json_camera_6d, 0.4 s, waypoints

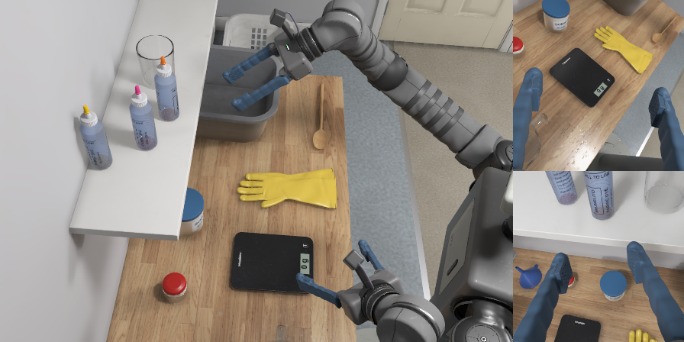R -43 -171 1117, -84 46 29, -25 -79 56, 66. L 149 180 1022, -32 -21 92, 88 -43 21, 124. Camera 1317, 5 -60 -80
{"right": {"position": [-0.043, -0.171, 1.117], "rotation": [-0.486, -0.394, -0.780, -0.247, -0.794, 0.555], "gripper": 0.066}, "left": {"position": [0.149, 0.180, 1.022], "rotation": [-0.351, -0.878, -0.324, 0.880, -0.428, 0.207], "gripper": 0.124}}

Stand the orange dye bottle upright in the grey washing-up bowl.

{"right": {"position": [-0.115, -0.170, 1.081], "rotation": [-0.467, -0.504, -0.727, -0.062, -0.801, 0.595], "gripper": 0.066}, "left": {"position": [0.149, 0.180, 1.022], "rotation": [-0.350, -0.878, -0.326, 0.881, -0.427, 0.205], "gripper": 0.124}}
